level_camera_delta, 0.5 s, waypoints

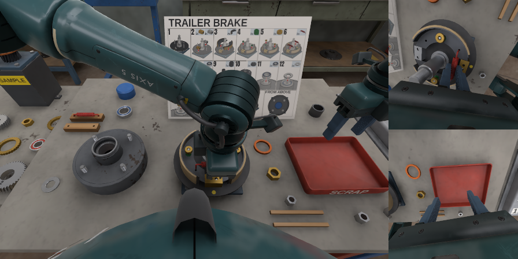R 342 324 283, 1 100 -1, 98 0 19, 65. L 44 355 218, 0 98 20, 0 20 -98, 12. Base. Camera 452, 0 75 66, 100 0 0

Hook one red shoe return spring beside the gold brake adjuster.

L500516500500500500496
